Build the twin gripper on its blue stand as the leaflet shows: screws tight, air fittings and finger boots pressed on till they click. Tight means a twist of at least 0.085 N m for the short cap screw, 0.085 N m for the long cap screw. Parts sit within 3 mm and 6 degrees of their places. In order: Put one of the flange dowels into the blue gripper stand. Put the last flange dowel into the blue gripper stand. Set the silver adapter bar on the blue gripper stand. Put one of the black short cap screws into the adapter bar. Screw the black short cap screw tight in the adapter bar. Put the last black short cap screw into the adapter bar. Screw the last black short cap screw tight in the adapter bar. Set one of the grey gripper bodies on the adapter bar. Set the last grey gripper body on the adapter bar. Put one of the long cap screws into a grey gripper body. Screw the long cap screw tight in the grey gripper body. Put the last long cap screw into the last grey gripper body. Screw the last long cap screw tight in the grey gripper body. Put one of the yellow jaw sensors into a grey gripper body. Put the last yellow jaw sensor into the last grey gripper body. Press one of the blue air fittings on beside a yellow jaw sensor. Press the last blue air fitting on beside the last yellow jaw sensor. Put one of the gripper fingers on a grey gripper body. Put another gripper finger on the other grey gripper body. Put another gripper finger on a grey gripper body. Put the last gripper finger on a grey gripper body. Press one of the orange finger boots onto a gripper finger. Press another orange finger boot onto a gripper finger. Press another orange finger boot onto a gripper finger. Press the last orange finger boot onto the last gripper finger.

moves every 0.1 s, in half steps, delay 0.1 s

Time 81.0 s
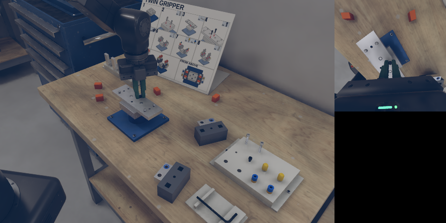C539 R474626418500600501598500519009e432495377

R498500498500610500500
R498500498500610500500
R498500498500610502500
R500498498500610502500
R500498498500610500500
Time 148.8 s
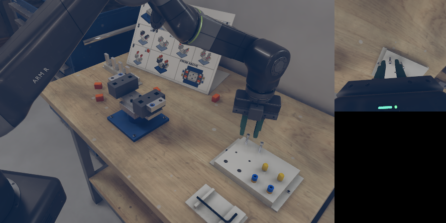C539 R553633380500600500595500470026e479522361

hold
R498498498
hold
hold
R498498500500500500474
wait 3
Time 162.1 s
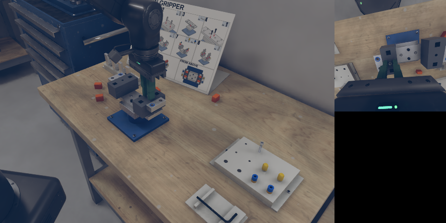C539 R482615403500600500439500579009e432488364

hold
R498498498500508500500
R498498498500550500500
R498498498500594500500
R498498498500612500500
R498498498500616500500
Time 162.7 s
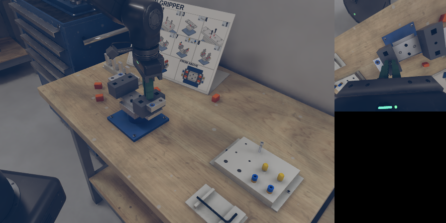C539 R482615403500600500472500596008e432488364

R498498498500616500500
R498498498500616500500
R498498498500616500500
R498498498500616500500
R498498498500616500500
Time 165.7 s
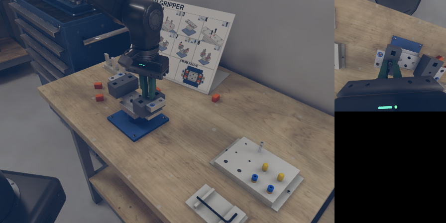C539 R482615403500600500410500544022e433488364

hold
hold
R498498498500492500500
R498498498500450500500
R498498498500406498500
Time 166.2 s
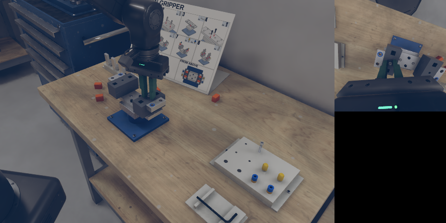C539 R482615403500600500409500542015e433488364

R498500498500388498500
R496500497500384500500
R498498500500384500500
R498498500500384500500
R498498498500384500500
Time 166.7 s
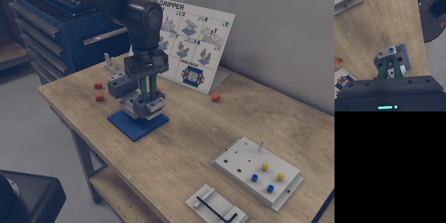C539 R482615403500600500417500444015e432488364

R498498498500384500500
R498498498500384500500
R498498500500384500500
R498498500500384500500
R498500498500384500500
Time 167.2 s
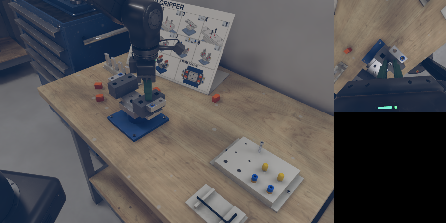C539 R482615403500600500514500401015e432488364

R498500498500384500500
R498498498500384500500
R498498498500384500500
R498498500500384498500
R498498500500384498500
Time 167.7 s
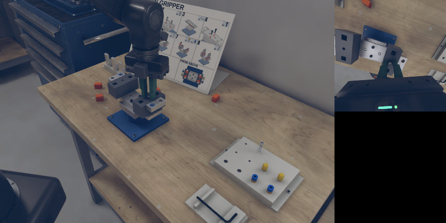C539 R482615403500600500595500470015e433488364

R498498498500384500500
R498498498500384500500
R498498498500382500500
R498498500500382500500
R498500500500384500500
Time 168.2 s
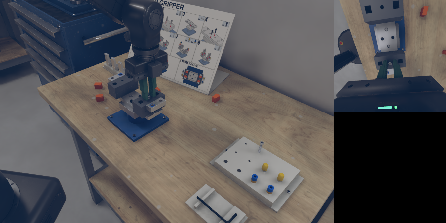C539 R482615403500600500568500573015e433488364

R498500498500384498500
R498498498500384498500
R496498499500384500500
R498498500500392500500
R498498498500434500500
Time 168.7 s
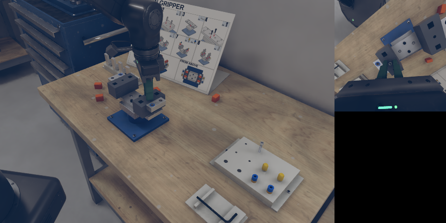C539 R482615403500600500464500593015e432488365

R498498498500478500500
hold
hold
R498498498502502500485
hold
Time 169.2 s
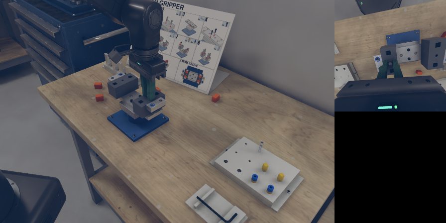C539 R482615403500600500438500579015e432488365

R498498498500500500500
hold
R498500498500508500500
R498500498500550500500
R498500498500594500500
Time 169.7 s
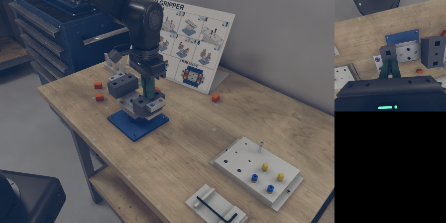C539 R482615403500600500445500584009e433488364

R498500498500612500500
R498500498500616500500
R498500498500616500500
R498500498500616500500
R498500498500616500500
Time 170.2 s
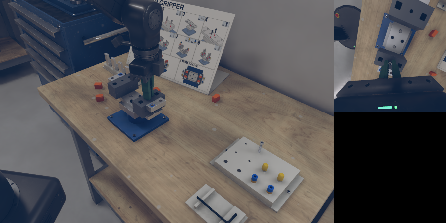C539 R482615403500600500548500588009e433488364

R498500498500616500500
R498500498500616500500
R498500498500616500500
R498500498500616500500
R498500498500616500500
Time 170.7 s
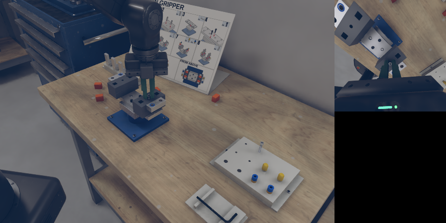C539 R482615403500600500600500495009e432488364

R498500498500616500500
R498500498500616500500
R498500498500616500500
R498500498500616500500
R498500498500616500500
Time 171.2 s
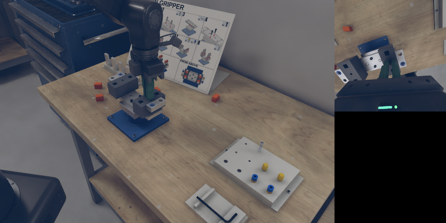C539 R482615403500600500539500408009e432488364

R498500498500616500500
R498500498500616500500
R498500498500616500500
R498500498500616500500
R498500498500616500500
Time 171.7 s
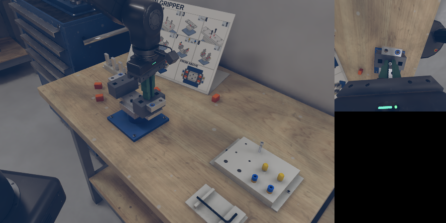C539 R482615403500600500434500425009e433488365

R498500498500616500500
R498500498500616500500
R498500498500616500500
R498500498500608500500
R498500498500568500500
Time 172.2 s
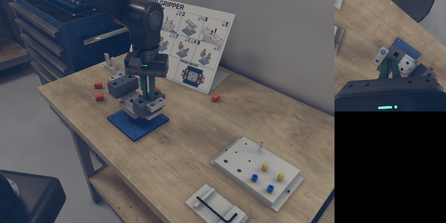C539 R482615403500600500403500525009e433488364

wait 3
R498500498500500500514
R498500498500500500507
hold
hold
R498498500
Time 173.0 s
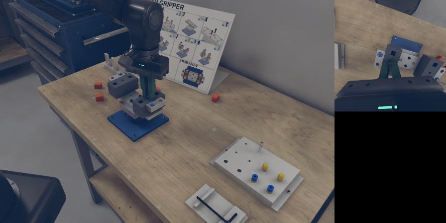C539 R482616403500600500410500544015e433488364

hold
R498498500500474498500
R498498498500426498500
R498498498500394500500
R498498498500386500500
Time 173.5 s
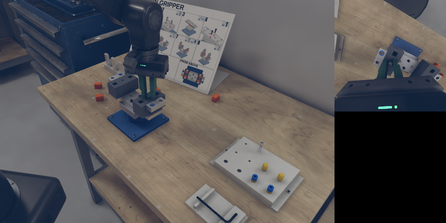C539 R482616403500600500402500519016e432488364

R498500500500384500500
R498498500500384500500
R498498498500384500500
R498498498500384500500
R498500500500384500500
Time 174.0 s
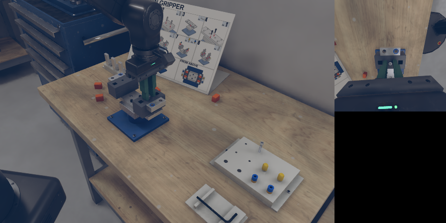C539 R482615403500600500440500420016e433488364

R498500500500384500500
R498498498500384500500
R498498498500384500500
R498498498500384500500
R498498500500384500500
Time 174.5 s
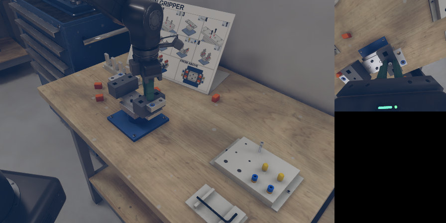C539 R482616403500600500546500411016e433488365

R498498500500384500500
R498498498500382500500
R498498498500382500500
R498498498500384500500
R498500500500384498500
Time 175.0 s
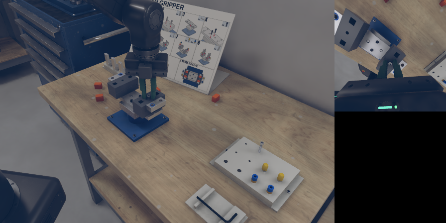C539 R482615403500600500600500503016e433488365

R498500500500384498500
R496498497500384500500
R496498497500384500500
R498498498500384500500
R498498498500384500500
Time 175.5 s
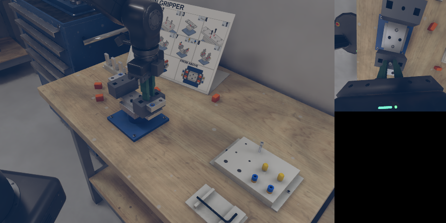C539 R482616403500600500541500591016e432488365

R498498498500384500500
R498498500500384500500
R498498500500412500500
R498500498500458500500
hold
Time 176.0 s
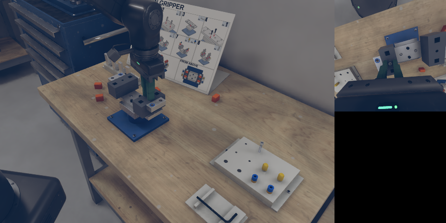C539 R482615403500600500442500582016e432488365

hold
R498498500
R498498500502500500484
hold
hold
hold
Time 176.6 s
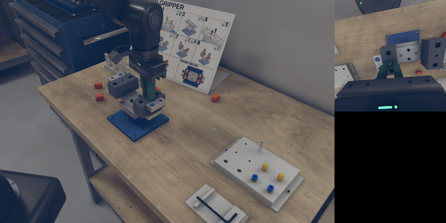C539 R482616403500600500438500579016e433488364

hold
hold
R498498498500528500500
R498498498500576500500
R498498498500606500500
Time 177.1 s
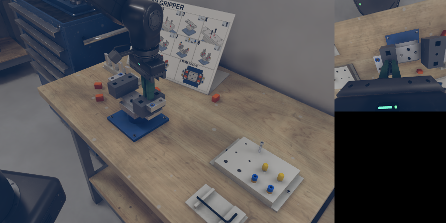C539 R482616403500600500445500584008e433488364

R498498498500614500500
R498498498500616500500
R498498498500616500500
R498498498500616500500
R498498498500616500500
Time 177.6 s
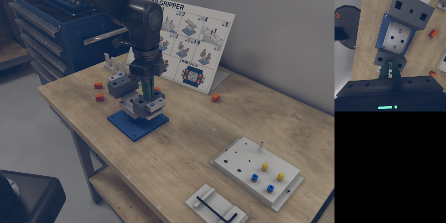C539 R482616403500600500548500588008e433488364

R498498498500616500500
R498498498500616500500
R498498498500616500500
R498498498500616500500
R498498498500616500500
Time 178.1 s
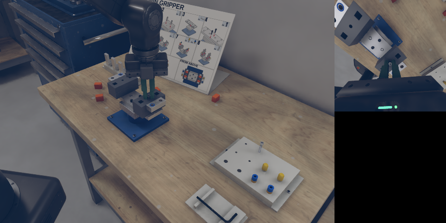C539 R482616403500600500600500495008e433488365

R498498498500616500500
R498498498500616500500
R498498498500616500500
R498498498500616500500
R498498498500616500500
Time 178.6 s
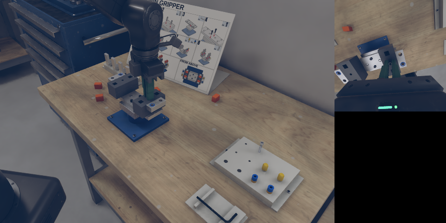C539 R482616403500600500539500408008e433489365

R498498498500616500500
R498498498500616500500
R498498498500616500500
R498498498500616500500
R498498498500616500500
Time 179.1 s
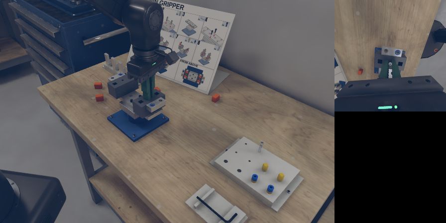C539 R482616403500600500434500425008e433489365

R498498498500616498500
R498498498500616498500
R498498498500616500500
R498498498500590500500
R498498498500542500500
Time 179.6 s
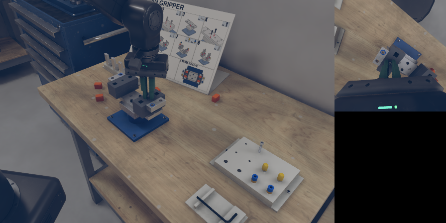C539 R482616403500600500403500526008e433489365

R498498498500510500500
hold
hold
R498498498500500500514
R498498498500500500508
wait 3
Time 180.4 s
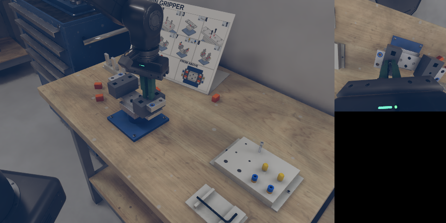C539 R482616403500600500410500544009e433489365

R498498500
R498498500500474500500
R498498500500428500500
R498498498500396500500
R498498498500386500500
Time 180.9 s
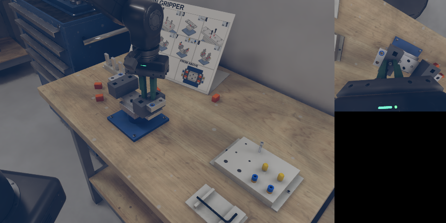C539 R482616403500600500402500519016e433489365

R498498498500386500500
R498498500502386500500
R496498499502386500500
R498498498500386500500
R498500498500386500500
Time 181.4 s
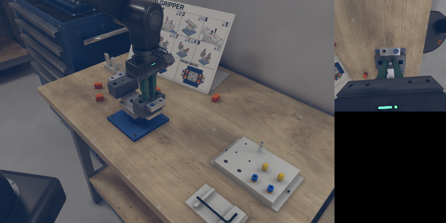C539 R482616403500600500438500421016e433488364

R498500498500386500500
R498498498500386500500
R498498500500386500500
R498498500500386500500
R498498498500386500500
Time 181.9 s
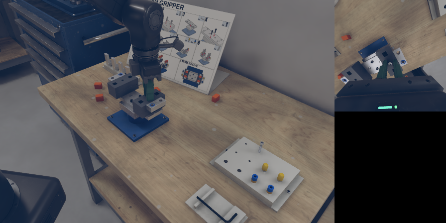C539 R482616403500600500542500409016e433489365

R498498498500386500500
R498498498500386500500
R498498500500386500500
R498498500500386500500
R498500498500412500500
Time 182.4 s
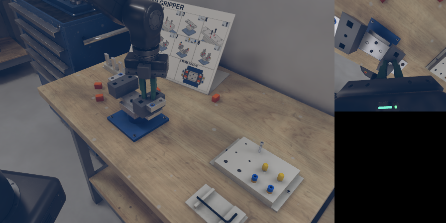C539 R482616403500600500600500497016e433489365

R498500498502458500500
hold
hold
R498498500500502498484
hold
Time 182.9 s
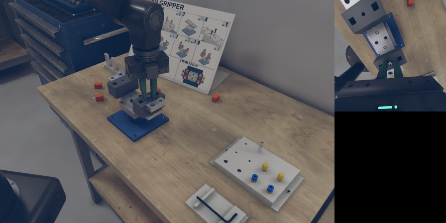C539 R482616403499600500593500536016e433489365

hold
hold
R498498498500508500500
R498498498500548500500
R498498498500592500500
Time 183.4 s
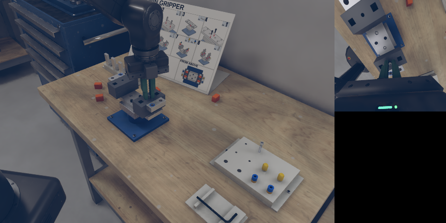C539 R482616403500600500594500534009e433488365

R498498498500610500500
R498498498500614500500
R498498498500614500500
R498498498500614500500
R498498498500614500500
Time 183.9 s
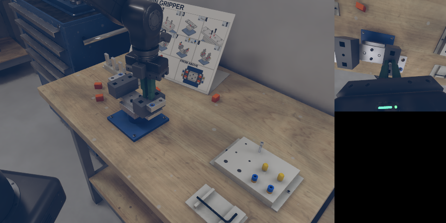C539 R482616403500600500579500439009e433488365

R496498497500614500500
R496498497500614500500
R496498497500614500500
R496498497500614500500
R498498498500614500500
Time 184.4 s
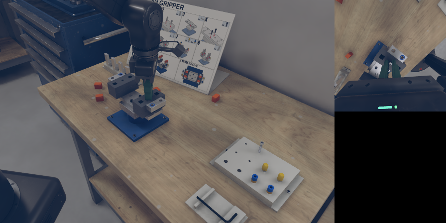C539 R482616403500600500481500402009e433489365

R498498500500616500500
R498498500502616500500
R498498500502614498500
R498498498500614500500
R498498498500614500500
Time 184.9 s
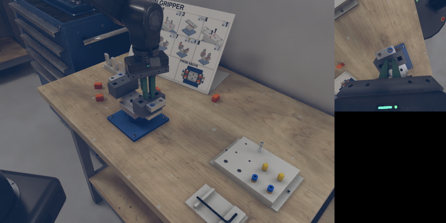C539 R482616403500600500404500472009e433489365

R498498498500608500500
R498498500500566500500
R498498498500522500500
hold
hold
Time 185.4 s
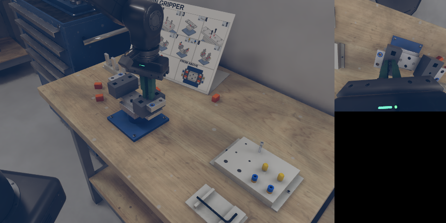C539 R482616403500600500410500544009e433489365

R498498498500500500517
hold
hold
hold
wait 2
R498490500
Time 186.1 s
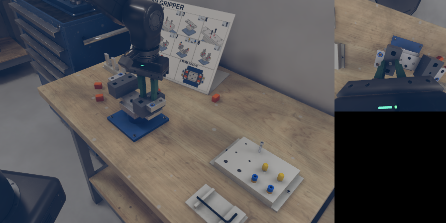C539 R482616403500600500410500544026e433489365

R500478498500498498500
R516470490500488498500
R537468483500476500500
R564480475500462500500
R584494466500450500500
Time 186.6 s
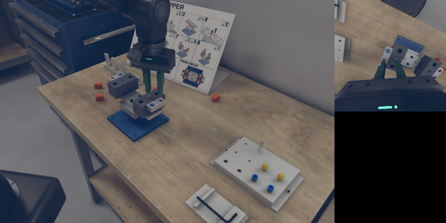C539 R488610400500600500405500531026e433487361

R592504463500440500500
R592510463500434500500
R590516462498428500500
R590518462500424498500
R588520464500422498500
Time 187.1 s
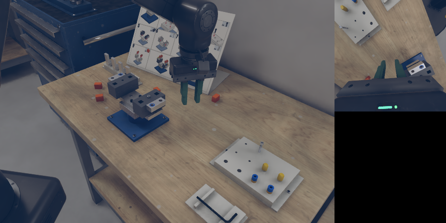C539 R514612390499600500405499470026e448494360

R588522464500422498500
R588524464500424500500
R588526464500426500500
R588528464500428498500
R586530464500434498500
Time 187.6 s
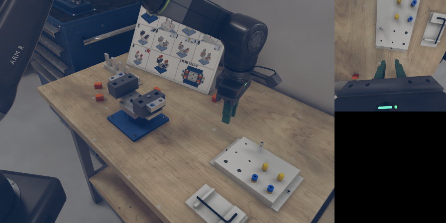C539 R540620381499600500449500414026e466506358

R582534465500442498500
R575536468500450498500
R554534477500464498500
R532526486500478498500
R513512494500490500500
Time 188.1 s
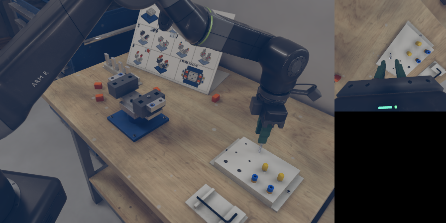C539 R560629373500600500493500400026e481522356

hold
hold
R498500500
hold
R498506498
R498514498
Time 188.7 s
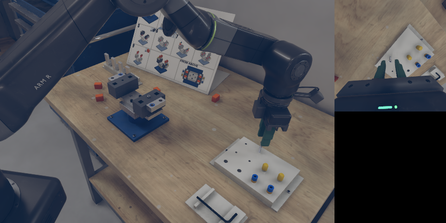C539 R561631372500600500496500400026e483524356

R496516497
R498510500
R498504500
hold
hold
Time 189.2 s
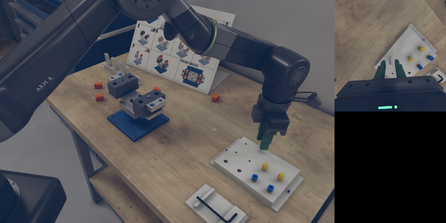C539 R561634372500600500496500400026e484526356

hold
R498498500500500498474
hold
R498496498500500500500
hold
hold
